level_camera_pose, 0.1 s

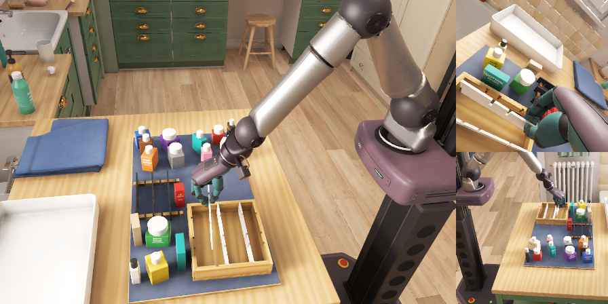R -8 747 722, 9 100 1, -99 9 -6, 0, tips 15 39 124, 24 54 125, 6 54 125, -10 42 56, -22 42 51. Base. Camera 872, 4 63 78, 100 -6 0
R498687431509600501401509494000t500500500i500500500m500500500r500500500l500500500 B500500500

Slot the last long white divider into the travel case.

R500691425509600501401509486000t501510496i498494497m499496498
